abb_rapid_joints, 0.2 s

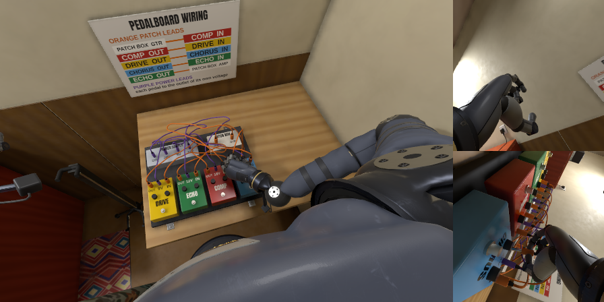R joints 31 55 -102 115 -63 -60 41, 402 -192 101, 87 -31 -39, 34 94 1, 1, tips 16 34 106, 19 57 108, 6 45 63, -10 43 55, -22 42 50. L joints -1 65 -13 139 153 49 -97, 520 286 439, 87 0 -50, -50 0 -87, 33, tips 15 -13 110, 15 -80 110, 7 -43 74, -10 -40 66, -21 -39 60. Torso joints 864. Base. Head -25 61. Camera 109 -28 738, 45 -21 -87, -42 -91 0
T_ROB_R: MoveAbsJ [30.7,55.2,-102.3,114.6,-62.9,-59.7,41.4], vmax, fine, tool0;
T_ROB_R: g_MoveTo 1.4;
T_ROB_R: Set_thumb [15.7,34.3,106.4];
T_ROB_R: Set_index [19.4,56.5,108.2];
T_ROB_R: Set_middle [6.5,44.9,62.5];
T_ROB_R: Set_ring [-10.0,43.3,55.1];
T_ROB_R: Set_little [-22.2,42.1,50.3];
T_ROB_L: MoveAbsJ [-1.0,65.2,-13.1,139.2,152.8,49.0,-97.2], vmax, fine, tool0;
T_ROB_L: g_MoveTo 33.4;
T_ROB_L: Set_thumb [14.9,-13.2,109.7];
T_ROB_L: Set_index [15.2,-80.1,110.4];
T_ROB_L: Set_middle [6.6,-43.1,74.0];
T_ROB_L: Set_ring [-9.9,-40.3,66.2];
T_ROB_L: Set_little [-21.5,-38.9,59.7];
Set_torso [864.2];
Set_base [0.0,0.0,0.0];
Set_head [-25.0,60.6];

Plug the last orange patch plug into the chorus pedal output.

T_ROB_R: MoveAbsJ [30.6,55.1,-102.3,114.2,-62.8,-59.6,41.5], vmax, fine, tool0;
T_ROB_R: g_MoveTo 0.0;
T_ROB_R: Set_thumb [20.6,55.3,93.4];
T_ROB_R: Set_index [23.3,36.5,94.2];
T_ROB_R: Set_middle [6.5,44.7,62.8];
T_ROB_R: Set_ring [-10.8,43.1,55.2];
T_ROB_R: Set_little [-21.3,42.1,51.2];
T_ROB_L: MoveAbsJ [-0.7,65.1,-13.3,139.1,153.0,49.0,-97.4], vmax, fine, tool0;
T_ROB_L: g_MoveTo 34.0;
T_ROB_L: Set_thumb [15.0,-13.3,109.8];
T_ROB_L: Set_index [14.7,-80.7,110.2];
T_ROB_L: Set_middle [6.6,-43.1,74.1];
T_ROB_L: Set_ring [-10.0,-40.2,65.7];
T_ROB_L: Set_little [-21.4,-39.1,59.8];
